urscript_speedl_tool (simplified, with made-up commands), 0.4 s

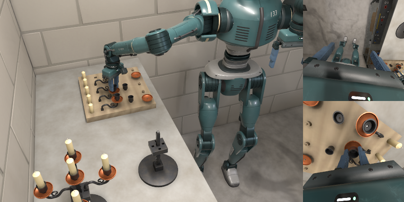R -203 821 1126, -6 100 -3, -53 -5 -85, 28. L 477 523 849, 0 100 0, -99 0 -10, 110. Base. Camera 1780, -1 63 78, 100 2 0

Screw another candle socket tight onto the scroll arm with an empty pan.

right: speedl(in_tool([0.000, 0.000, 0.000, 0.02, 0.00, -0.48]), a=5)
right: rq_move(156)
left: speedl(in_tool([0.000, 0.000, 0.000, 0.00, 0.00, 0.00]), a=5)
left: rq_move(0)
set_base([0.000, 0.000, 0.000])
